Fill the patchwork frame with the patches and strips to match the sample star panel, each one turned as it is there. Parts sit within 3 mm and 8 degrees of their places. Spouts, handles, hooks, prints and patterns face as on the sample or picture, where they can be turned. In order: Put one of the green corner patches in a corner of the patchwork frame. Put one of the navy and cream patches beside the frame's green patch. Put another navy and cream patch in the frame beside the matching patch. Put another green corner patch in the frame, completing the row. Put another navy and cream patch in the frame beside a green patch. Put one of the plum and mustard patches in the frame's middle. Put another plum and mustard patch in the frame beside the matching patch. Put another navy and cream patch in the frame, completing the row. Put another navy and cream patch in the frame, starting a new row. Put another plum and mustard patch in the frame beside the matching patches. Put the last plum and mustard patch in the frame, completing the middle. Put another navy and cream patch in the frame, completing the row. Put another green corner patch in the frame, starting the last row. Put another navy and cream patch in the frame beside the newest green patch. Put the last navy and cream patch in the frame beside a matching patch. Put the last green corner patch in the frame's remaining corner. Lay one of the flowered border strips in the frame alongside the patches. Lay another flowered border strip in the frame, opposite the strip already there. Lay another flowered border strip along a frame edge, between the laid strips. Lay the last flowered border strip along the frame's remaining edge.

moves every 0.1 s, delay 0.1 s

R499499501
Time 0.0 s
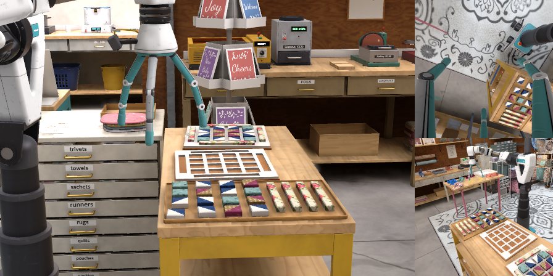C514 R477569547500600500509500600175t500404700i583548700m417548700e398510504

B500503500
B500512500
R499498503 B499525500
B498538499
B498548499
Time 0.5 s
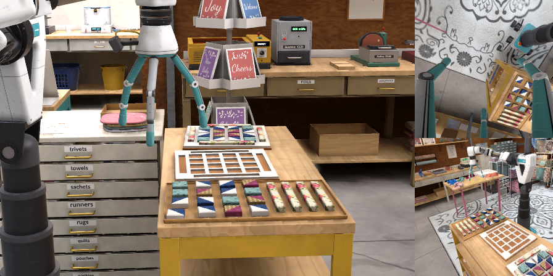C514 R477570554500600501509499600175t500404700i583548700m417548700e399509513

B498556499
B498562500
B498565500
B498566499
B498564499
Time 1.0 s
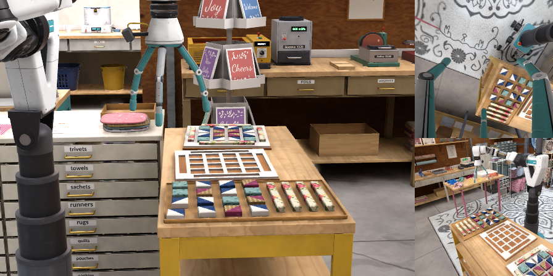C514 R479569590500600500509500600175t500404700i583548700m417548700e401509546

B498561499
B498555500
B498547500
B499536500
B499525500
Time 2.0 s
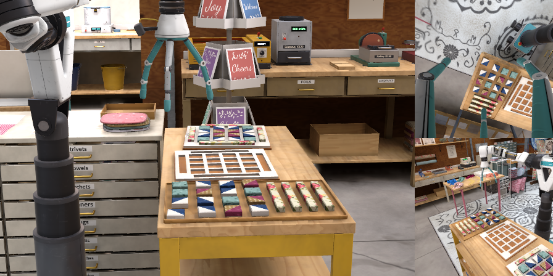C514 R481569618500600500509500600175t500404700i583548700m417548700e401511575

hold
hold
hold
hold
hold
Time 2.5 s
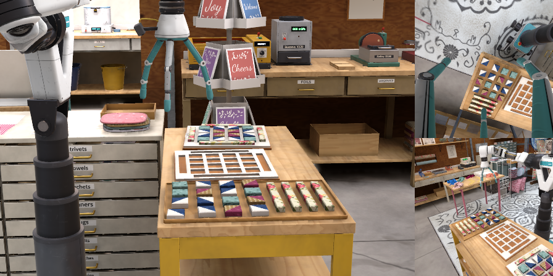C514 R481569620500600500509500600175t500404700i583548700m417548700e402510576

hold
R500499504500499500500
R502499508500497500500
R508499518500493500500
R514499528500491500500
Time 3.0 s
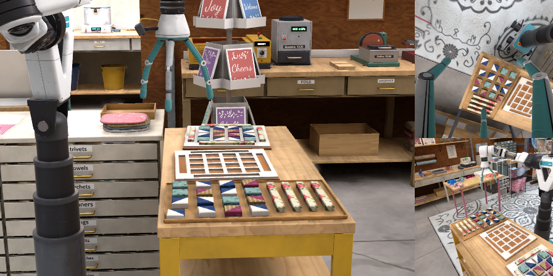C514 R482569622500600500506500600175t500404700i583548700m417548700e403509577

R519502538500489500500
R522507545500489500500
R524516548500489499500e537487517
R525525549500489499500e540491519
R525533549500488499500e541494521
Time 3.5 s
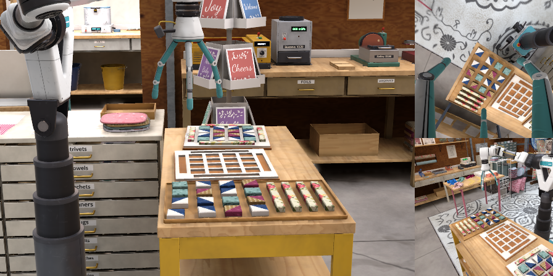C514 R491574640500600500489500599175t500404700i583548700m417548700e420502584

R524538548500488499500
R522539545501489500500
R519536539501489500500
R513528528501491499500
R507520517500493499500
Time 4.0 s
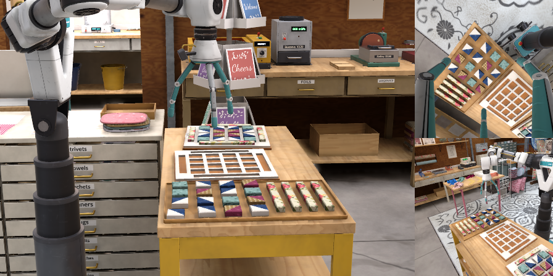C514 R501590658499600500473500596175t500404700i583548700m417548700e437504594

R502511508
hold
R499500501
hold
hold
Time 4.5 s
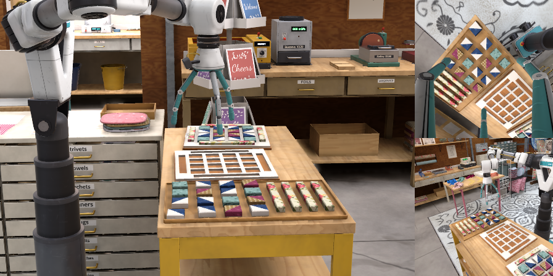C514 R502593660500600500470500595175t500404700i583548700m417548700e439505595

hold
hold
R499498503
R499497503
hold
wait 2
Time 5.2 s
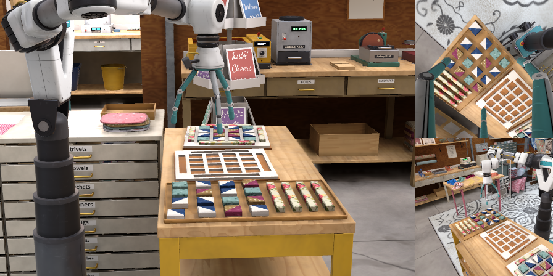C514 R502593660500600500470500595175t500404700i583548700m417548700e439505595

R500504500t500504500i497498500m503498500
R502509498t500509500i492495500m508495500
R507519493t500512500i490494500m510494500
R514527487t500511500i490495500m510495500e503513498
R520537482t500511500i490495500m510495500e505516499
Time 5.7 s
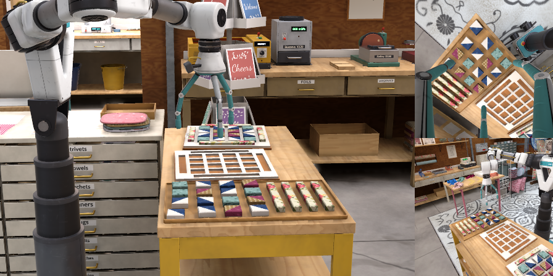C514 R504599658500600500470500595152t500418700i572541700m428541700e440508595

R523543479t500511500i491495500m509495500e507520500
R524548477t500511500i491494500m509494500e509525501
R523550478t500511500i491494500m509494500e509525502
R520550481t500511500i490494500m510494500e509525503
R514548487t500511500i490495500m510495500e509523504
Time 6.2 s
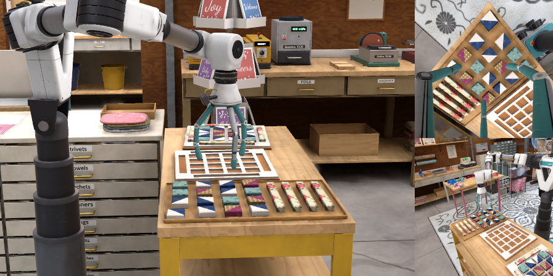C514 R515620648499600500470500595116t500436700i556532700m444532700e445517597

R508542493t500511500i490495500m510495500
R503536498t500511500i490494500m510494500
R500528500t500511500i490494500m510494500
R499519500t500512500i490494500m510494500
R499509501t500511500i490494500m510494500
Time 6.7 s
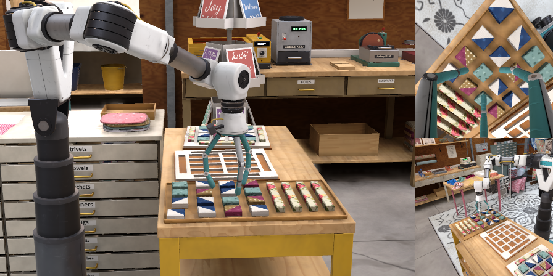C514 R517635646499600500470500595078t500455700i540523700m460523700e448525599

Rt500506499i492496499m508496499
Rt500520496i474485494m526485494
R499499501t500502500i498499500m502499500
Rt500496501i506503501
Rt500491502m488507503
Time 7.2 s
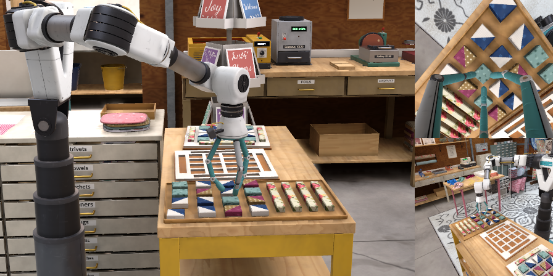C514 R517636646500600500470500595054t500466699i528516699m472516699e448525599

Ri504502501
R499501501
R499506501
R499510500
R499512500
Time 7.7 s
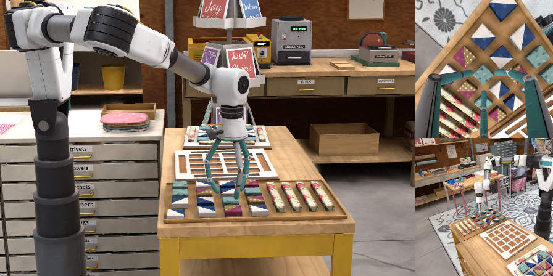C514 R517638646500600500470500595062t500463700i532519700m468519700e448526599

R499510501
R499507501
R499504501t500505500i496498500m504497500
R499501501i495497500m505497500
Rt500505500i495497500m505497500
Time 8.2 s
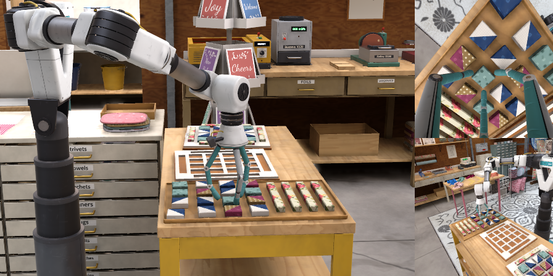C514 R517642646500600500470500595054t500467700i529517700m471517700e449528599

Ri498499499m502499499
Rt500506499i493496498m507496498
R499497501t500506498i493496498m508495498
R499494501t500506499
R499488501
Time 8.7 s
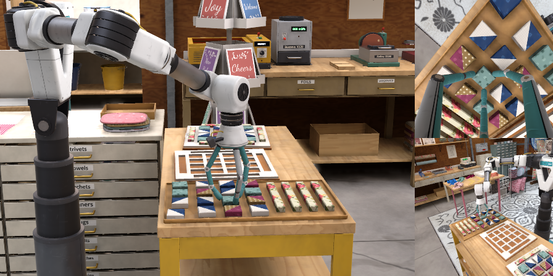C514 R517641646500600500470500595049t500469699i526515699m473516699e448528599

R499482502500501500500t500505499
R499476502500503500500e496487497
R498475506500506500500
R496478514500512500500
R493484527500517500500
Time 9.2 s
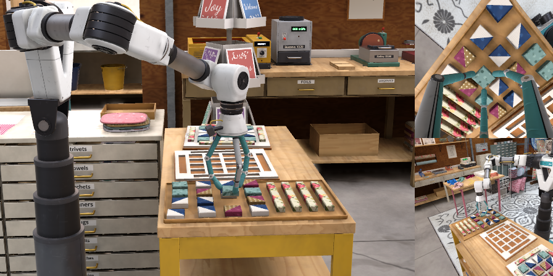C514 R517633647500600500476500597049t500470699i526515699m473516699e447523598

R490489541500521500500
R488493553500522500500
R486496561500523500500e521496523
R485498565500523500500e524496527
R484498566500524500500e525498530
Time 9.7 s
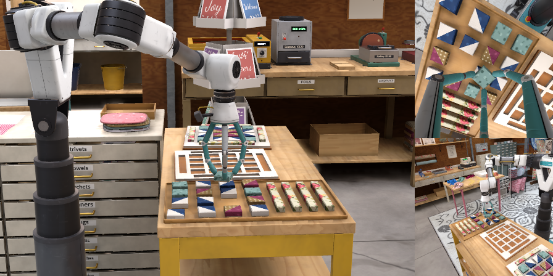C514 R511630669500600500509500600049t500470699i526515699m473516699e455521606

R485497567501524500500e524500531
R484499567501523500500
R484500566501523500500
R484499566500523500500
R484499566500524500500e523505542
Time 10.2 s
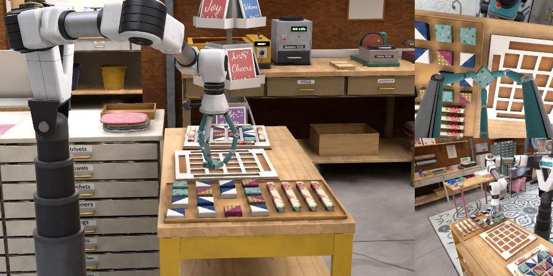C514 R505630698500600500543500590049t500470699i526515699m473516699e466522622

R484499566501524500500i493497499m507494498e522505545
R485498566501523500500e520504547
R484499566501523500500e518507548
R484499566501523500500e516507550
R484500566501523500500
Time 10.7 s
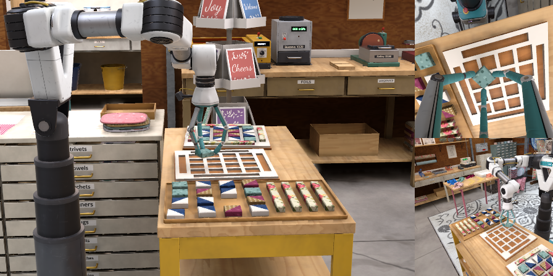C514 R498630726500600500571500570049t500469699i526515699m473515699e474524644

R485500564501523500500i494497499m508496499
R486502560500524500500
R487505552500523500500
R490507539500522500500e503508536
R493509526501518500500
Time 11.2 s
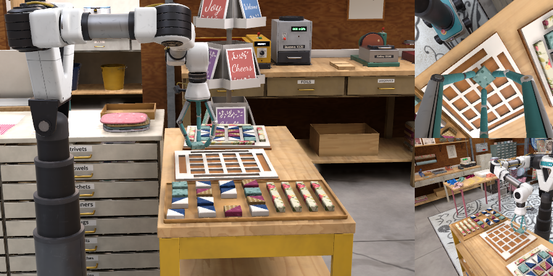C514 R492632750500600500591500541049t500470699i526516699m473516700e478528665

R496510514501511500500
R498511505
R499510502500502499500
R500508501
R499506501
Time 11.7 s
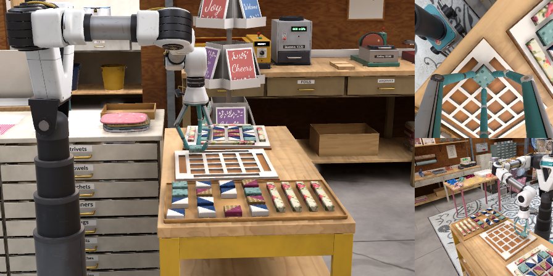C514 R491636754500600501595500532049t500470699i526516699m473516700e478531668

R499504501
hold
hold
hold
R500502501
R500505500
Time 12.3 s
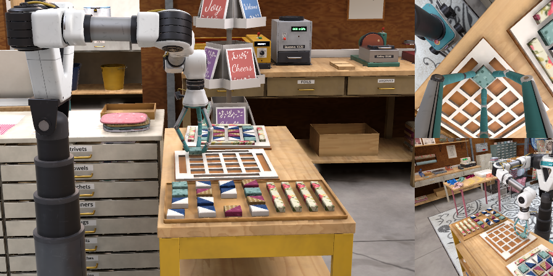C514 R491637754500600501595499532049t500470699i526516699m473516700e478532668

R500506501
R500505501
R499503501
R498501500
R498500500
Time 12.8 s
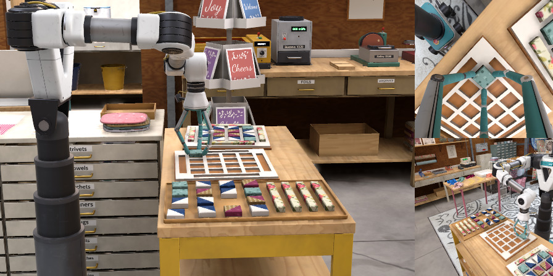C514 R492640754500600501595499532049t500470699i526516699m473516700e478534669

hold
R499500501499500500500
hold
hold
hold
hold
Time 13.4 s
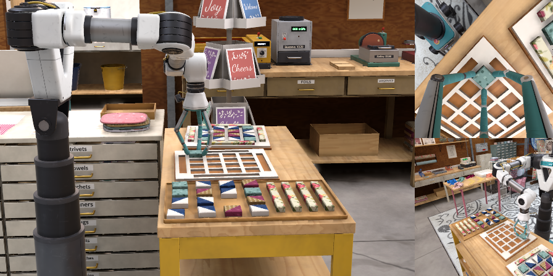C514 R491640754500600500595500532049t500470699i526516699m473516700e478534669

R500501501t500504499i496497499m506496498
R500502501t500501500i499499500m502499500
R499502501t500499500i500501500m499500500
Rt500499500i501501500m499501500
R499499501t500498500i502501500m498501500
R499496501t500498500i502501500
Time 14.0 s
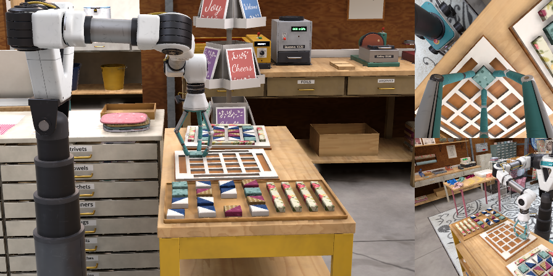C514 R491641754500600500595500532053t500468699i528517700m471517700e478534669

R499491501
R499485501500499500500
R499479500500498500500i501500500
R500476497500496500500t500497500i503501500m498501500
R501478487500491500500t500496500m497501500e499484483
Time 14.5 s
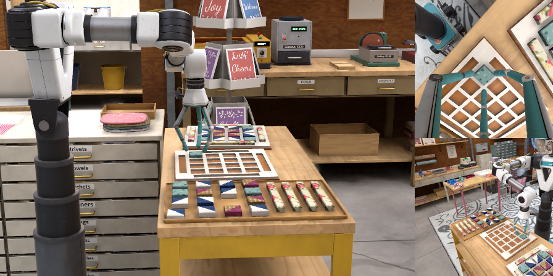C514 R492634753500600500594499534057t500465699i530517700m470518700e478531668

R501484474500486500500e499485474
R501489460500482500500i501501500e497488463
R502494449499480500500e494490453
R503495442499479500500e491491449
R502498440500478501500e488492447
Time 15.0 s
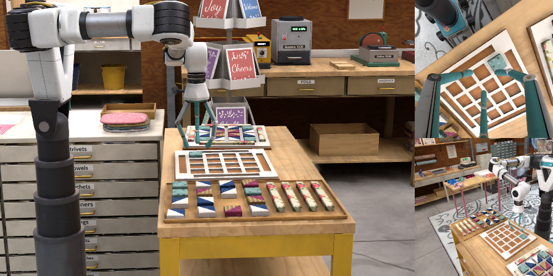C514 R493630736501600500582499557062t500463699i532519700m468518700e476525651

R502500440500478501500
R503499440500479500500
R503499440499479500500
R502499440499479500500e478494451
R502500441499479500500e476494454
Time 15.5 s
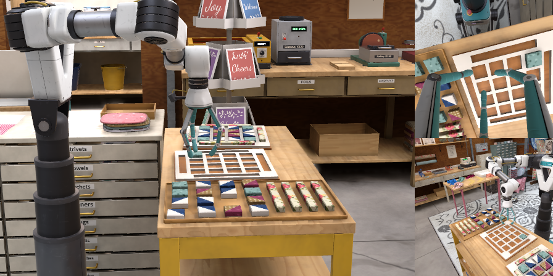C514 R495630709500600501560499580062t500463699i532519700m468518700e469522628

R503500441499479500500e474493455
R503503442499479500500e473497457
R502505445499479500500e473500460
R502508454499480500500e478501470
R501510466499482500500
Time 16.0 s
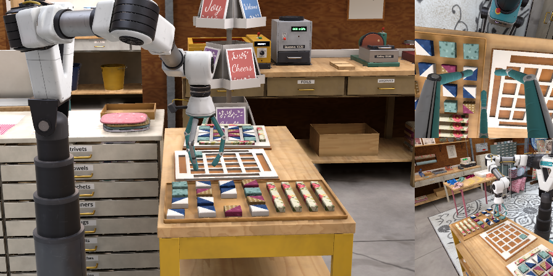C514 R496631684500600500532500595062t500463699i532519700m468518700e458521610

R500511481500488500500
R501509492500493500500
R500507499
R500505501
hold
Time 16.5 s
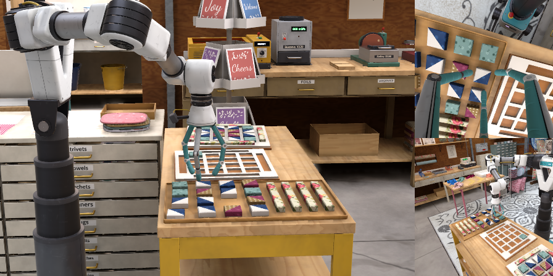C514 R497636679500600500521500598062t500463699i532519700m468518700e456523607

hold
hold
R498504501
R498510501
R498513501
R499512501
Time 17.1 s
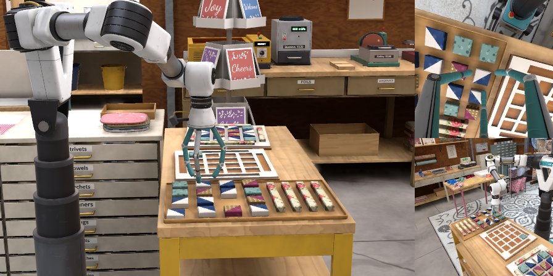C514 R497638679500600500521500598062t500463699i532519700m468518700e456525608

R500508501
R499505501t500502501i498498500m503498500
Rt500504501i496497500m505497500
Rt500505500i496497500m505497500
Rt500506500i495498500m505498500
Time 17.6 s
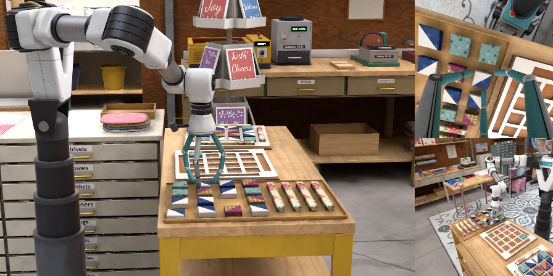C514 R497642679500600500521500598055t500466700i529516700m471516700e456526608

Rt500505499i495498499m505497499
R500498501t500506498i493496498m508495497
R500496501i493495498
R499490501t500505499m507496498
R499483501
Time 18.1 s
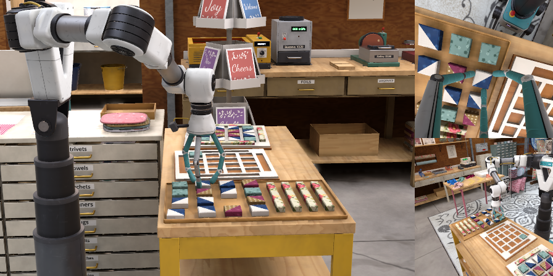C514 R497641679500600500521500598049t500469699i527515699m474515699e456526608

R499477502
R499475504
R498477512e501486503
R497482522e508489511
R496488537e517494523
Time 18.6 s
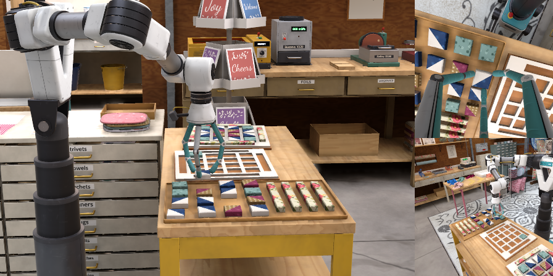C514 R497632681500600500521499598049t500469699i527515699m474515699e456521609

R495492550e523497532
R494497559
R494498564
R494498565
R493499566e525505549
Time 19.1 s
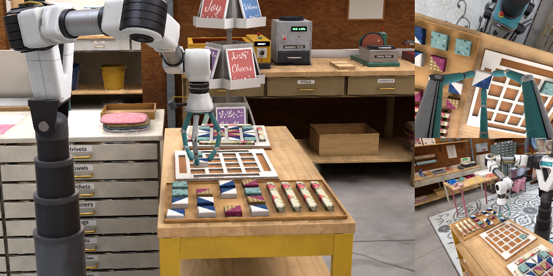C514 R495630703500600500521500598049t500469699i527515699m474515699e468521626

R493499566500499500500e521503552
R493500565
R494502562
R494504556
R495507543
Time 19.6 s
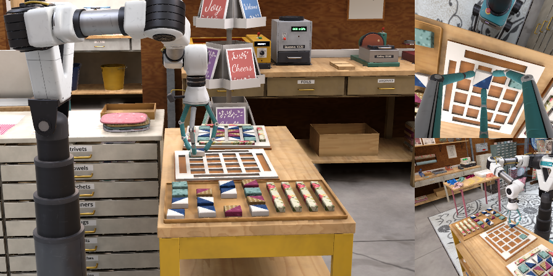C514 R492630731500600499520501598049t500469699i527515699m474515699e476524650

R497508530
R498510516
R499511507
R499511502
R499509501
